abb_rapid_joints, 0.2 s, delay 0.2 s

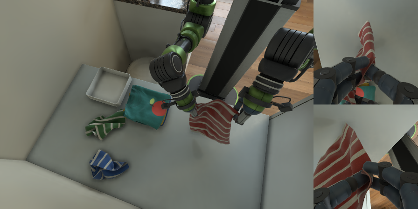R joints 0 2 114 40 -94 157, 451 -109 223, -27 28 -92, -74 -68 1, 0, tips 0 -3 140, 12 5 143, -12 6 144. L joints -33 3 130 -23 -91 -157, 460 33 311, 12 0 -99, 99 -3 12, 0, tips 0 6 146, 12 -4 146, -12 -3 147. Torso joints 768. Base. Camera 709 -109 831, -32 -20 -93, -43 90 -5
T_ROB_R: MoveAbsJ [-0.3,2.1,113.6,40.3,-93.6,156.9], vmax, fine, tool0;
T_ROB_R: g_MoveTo 0.0;
T_ROB_R: Set_thumb [0.0,-3.0,140.1];
T_ROB_R: Set_index [11.5,5.2,143.4];
T_ROB_R: Set_middle [-11.5,6.2,143.9];
T_ROB_L: MoveAbsJ [-33.4,3.5,129.7,-22.7,-90.7,-157.3], vmax, fine, tool0;
T_ROB_L: g_MoveTo 0.0;
T_ROB_L: Set_thumb [0.0,5.7,146.3];
T_ROB_L: Set_index [11.5,-3.9,146.3];
T_ROB_L: Set_middle [-11.5,-3.1,146.8];
Set_torso [768.0];
Set_base [0.0,0.0,0.0];

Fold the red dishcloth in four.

T_ROB_R: MoveAbsJ [-4.8,-4.7,128.2,23.0,-90.0,162.1], vmax, fine, tool0;
T_ROB_R: Set_thumb [0.0,13.2,130.5];
T_ROB_R: Set_index [11.5,-9.8,135.8];
T_ROB_R: Set_middle [-11.5,-9.4,136.0];
T_ROB_L: MoveAbsJ [-35.4,-1.1,130.3,-26.1,-93.9,-149.7], vmax, fine, tool0;
T_ROB_L: Set_thumb [0.0,-24.9,126.3];
T_ROB_L: Set_index [11.5,19.8,133.6];
T_ROB_L: Set_middle [-11.5,19.8,133.5];
Set_base [0.2,0.0,0.0];
